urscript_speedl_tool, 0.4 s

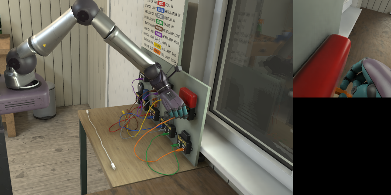R 192 534 1070, 40 90 17, 40 -1 -92, 0, tips 14 35 107, 18 56 109, 7 45 63, -10 43 56, -22 42 51. Base. Camera 742, 3 39 92, 100 -7 0

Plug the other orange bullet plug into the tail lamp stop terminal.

speedl(in_tool([-0.001, -0.001, -0.002, 0.00, 0.00, 0.00]), a=5)
rq_move(225)
set_thumb([0.004, -0.020, 0.003])
set_index([-0.004, 0.029, 0.000])
set_middle([0.000, -0.003, 0.014])
set_ring([0.000, -0.004, 0.011])
set_little([0.000, -0.004, 0.006])
set_base([0.000, 0.000, 0.000])
